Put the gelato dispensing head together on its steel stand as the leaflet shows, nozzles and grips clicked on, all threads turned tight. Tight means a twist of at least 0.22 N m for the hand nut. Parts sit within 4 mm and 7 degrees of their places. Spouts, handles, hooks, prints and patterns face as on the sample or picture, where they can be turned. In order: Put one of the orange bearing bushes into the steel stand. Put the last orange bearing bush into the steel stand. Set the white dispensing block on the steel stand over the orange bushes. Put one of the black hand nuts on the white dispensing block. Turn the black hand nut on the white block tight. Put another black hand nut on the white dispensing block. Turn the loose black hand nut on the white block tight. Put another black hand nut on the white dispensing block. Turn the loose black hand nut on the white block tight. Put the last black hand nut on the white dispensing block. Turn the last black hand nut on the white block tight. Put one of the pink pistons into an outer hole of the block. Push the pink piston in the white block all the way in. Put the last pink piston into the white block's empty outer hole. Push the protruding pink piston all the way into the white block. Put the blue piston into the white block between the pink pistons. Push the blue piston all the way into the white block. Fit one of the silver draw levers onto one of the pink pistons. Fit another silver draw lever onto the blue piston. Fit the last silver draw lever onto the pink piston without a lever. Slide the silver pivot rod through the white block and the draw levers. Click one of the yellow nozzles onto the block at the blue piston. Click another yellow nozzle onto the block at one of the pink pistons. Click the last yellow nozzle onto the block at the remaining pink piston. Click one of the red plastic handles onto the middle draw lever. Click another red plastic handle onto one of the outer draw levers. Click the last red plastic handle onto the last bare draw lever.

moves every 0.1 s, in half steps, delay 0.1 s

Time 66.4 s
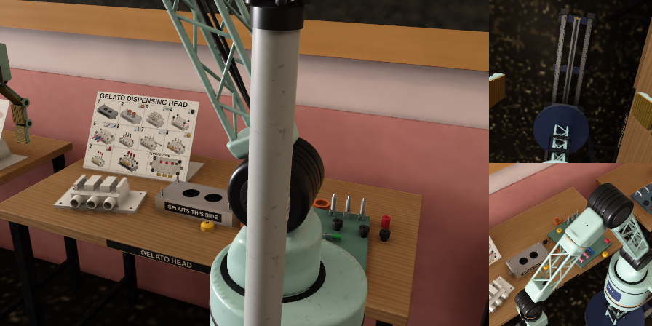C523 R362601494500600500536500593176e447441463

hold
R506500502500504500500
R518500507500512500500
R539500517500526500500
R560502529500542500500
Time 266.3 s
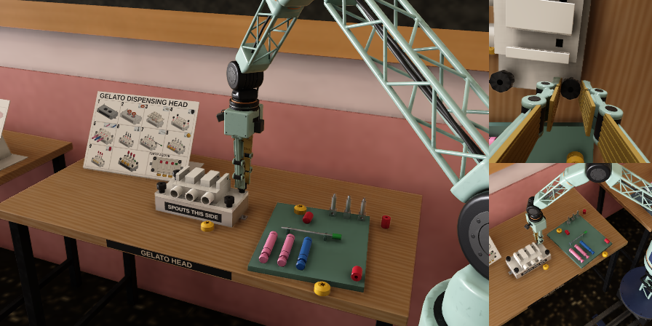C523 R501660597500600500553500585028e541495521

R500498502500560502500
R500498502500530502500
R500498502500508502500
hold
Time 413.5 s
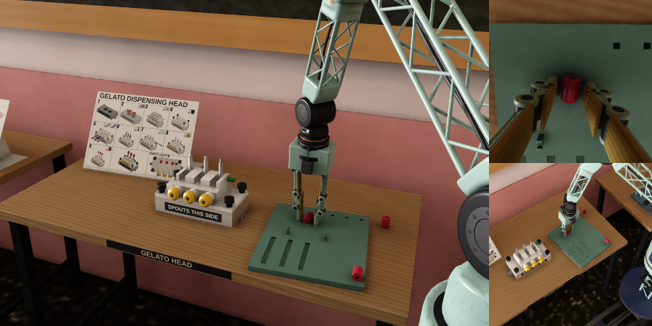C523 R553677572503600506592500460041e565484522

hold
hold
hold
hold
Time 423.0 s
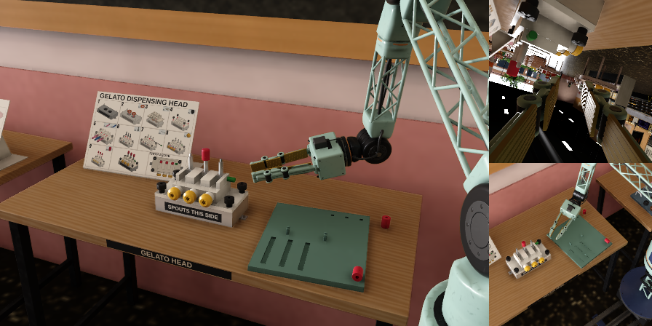C523 R519642567405531491516522404036e600502542

R592512419513452467500
R594516419511452467500
R592518419511452467500
R592518421511452467503
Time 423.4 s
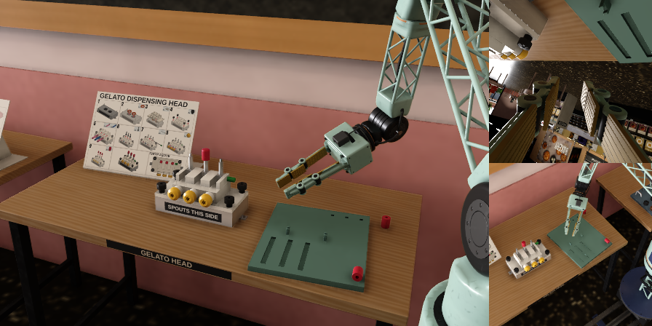C523 R539645550421552468549524416036e605491534

R592522421513454467500
R592524421513454465500
R592526421513454465500
R590528423511454465500
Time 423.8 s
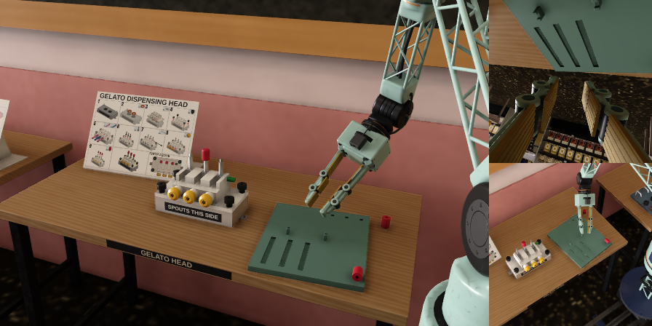C523 R559650533446571454576518437039e604481526

R590530425511454467500
R584532428511456467500
R565536439508464473500
R540542451506474478500
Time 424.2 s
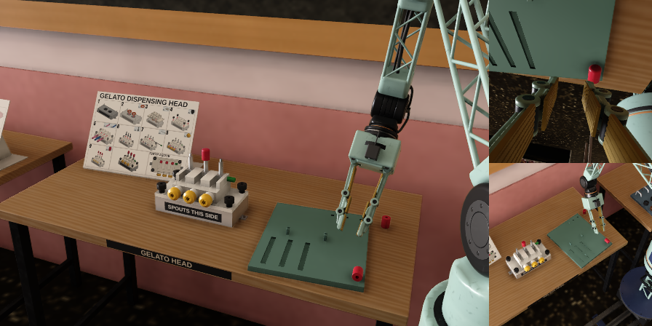C523 R576657517473582449592506461039e600476522

R518540467
R503532480501494492500
R499518490
hold
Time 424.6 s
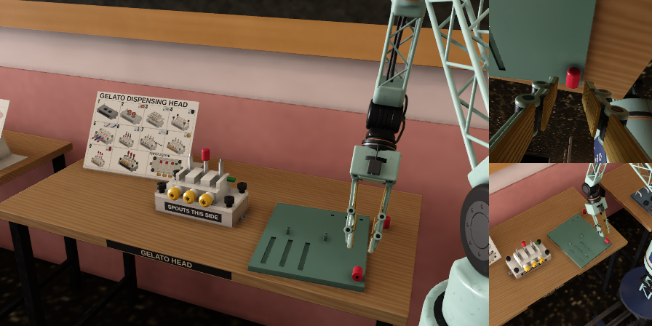C523 R578664512481584449594501467039e596479524

R500500500
hold
hold
hold
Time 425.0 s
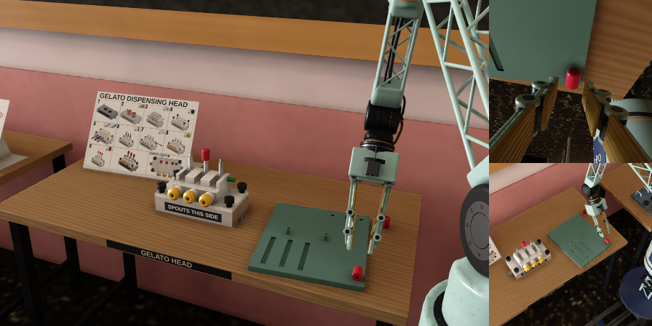C523 R578664512482584449594501467039e595479524

R500508498500498500500
R502518494
R501530488498496500500
R499540484
R495542482
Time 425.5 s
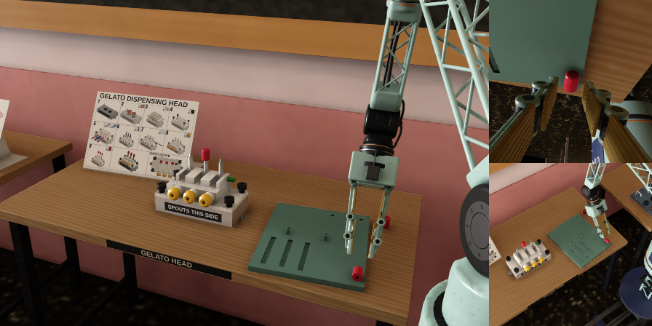C523 R578668510483584448595500469039e594484529

R495536484
R495524488
R496516494
R500506496
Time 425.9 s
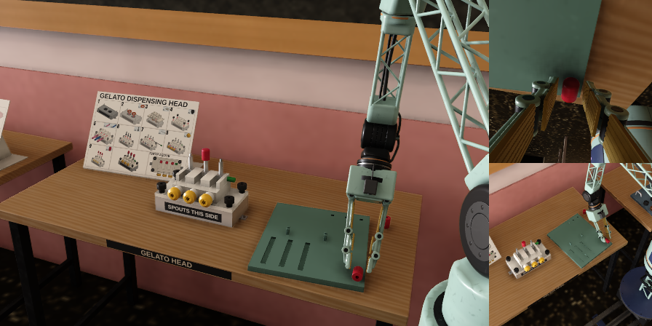C523 R577676507483583448595500469039e593489532

R500502498
hold
R500500500500500500477
hold
